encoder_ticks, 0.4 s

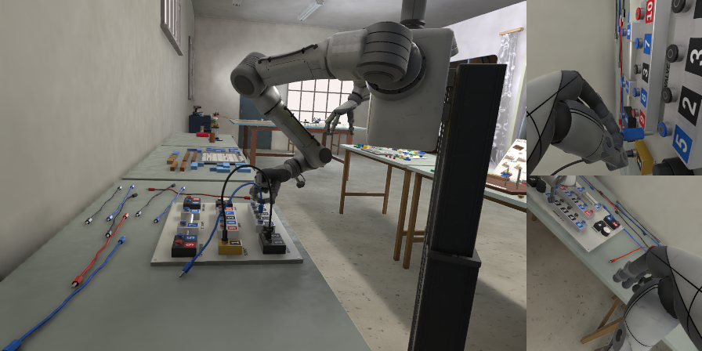R joints 69 135 -91 127 140 -43 -64, 309 -541 302, 0 0 -100, 71 71 0, 104, tips 9 -10 133, 25 112 135, 7 113 135, -11 113 131. L joints 93 2 -123 116 81 -110 137, 417 91 109, -11 80 -59, -97 -23 -12, 0, tips 18 -43 122, 19 -58 123, 7 -48 67, -11 -47 60. Torso joints 862. Base. Camera 17 1041 400, 38 -90 -20, -92 -40 5
2832,3588,1009,3498,3643,1558,1319,104,9,-10,133,25,112,135,7,113,135,-11,113,131,3104,2069,643,3371,2972,792,3608,0,18,-43,122,19,-58,123,7,-48,67,-11,-47,60,862,0,0,2048

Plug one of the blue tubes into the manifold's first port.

2833,3589,1009,3497,3644,1556,1318,104,9,-10,133,25,112,135,7,113,135,-11,113,131,3114,2063,636,3377,2969,815,3629,0,22,-68,109,25,-36,108,7,-48,68,-11,-47,60,861,0,0,2048
